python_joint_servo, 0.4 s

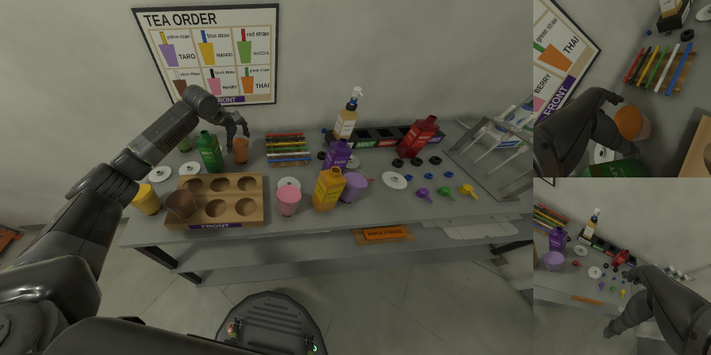R joints 22 107 15 107 104 -80 21, 383 -431 365, 0 0 -100, 100 0 0, 96, tips 15 -12 123, 21 106 124, 4 106 125, -13 107 122, -28 104 102. L joints 68 38 -50 82 57 -72 13, 625 220 106, -1 0 -100, -94 34 0, 95, tips 15 8 124, 24 -100 126, 6 -102 126, -10 -40 66, -21 -39 60. Torso joints 246. Base. Head 10 45. Camera 112 13 531, 63 12 -76, 17 -98 -2
right.servo_j([0.386, 1.871, 0.263, 1.867, 1.820, -1.404, 0.364])
right.gripper.move(0.096)
right.move_thumb(0.015, -0.012, 0.123)
right.move_index(0.021, 0.106, 0.124)
right.move_middle(0.004, 0.106, 0.125)
right.move_ring(-0.013, 0.107, 0.122)
right.move_little(-0.028, 0.104, 0.102)
left.servo_j([1.190, 0.663, -0.873, 1.436, 0.999, -1.262, 0.229])
left.gripper.move(0.095)
left.move_thumb(0.015, 0.008, 0.124)
left.move_index(0.024, -0.100, 0.126)
left.move_middle(0.006, -0.102, 0.126)
left.move_ring(-0.010, -0.040, 0.066)
left.move_little(-0.021, -0.039, 0.060)
torso.move(0.246)
base.move(0.000, 0.000, 0.000)
head.move(0.176, 0.787)

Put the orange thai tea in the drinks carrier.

left.servo_j([1.179, 0.665, -0.874, 1.439, 0.993, -1.252, 0.231])
left.gripper.move(0.092)
left.move_thumb(0.015, 0.006, 0.124)
left.move_index(0.024, -0.100, 0.125)
left.move_middle(0.006, -0.101, 0.126)
left.move_ring(-0.010, -0.041, 0.066)
head.move(0.175, 0.786)
